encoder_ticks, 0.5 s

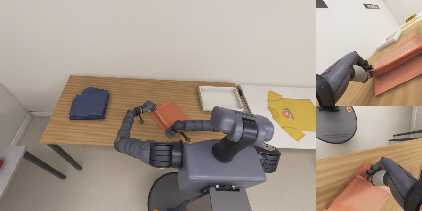R joints 53 1 -91 96 39 -85 -37, 388 92 60, 58 -35 -74, -39 68 -62, 0, tips 13 48 123, 23 53 126, 3 46 123, -13 47 121, -28 49 109. L joints 27 41 -39 62 142 -46 -104, 599 245 61, 38 -52 -77, -45 62 -64, 0, tips 14 -39 124, 22 -53 126, 2 -49 125, -12 -47 121, -28 -49 109. Torso joints 775. Base. Camera -177 284 1152, 60 -5 -80, 1 -100 7
2647,2063,1015,3135,2492,1077,1623,0,13,48,123,23,53,126,3,46,123,-13,47,121,-28,49,109,2361,2520,1604,2749,3664,1521,863,0,14,-39,124,22,-53,126,2,-49,125,-12,-47,121,-28,-49,109,775,0,0,2048

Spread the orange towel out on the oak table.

2633,2040,996,3106,2471,1083,1631,0,20,81,103,18,27,114,5,39,119,-13,47,121,-28,49,109,2334,2493,1665,2706,3641,1471,837,0,20,-78,103,18,-27,114,5,-39,119,-12,-47,121,-28,-49,109,776,0,0,2048
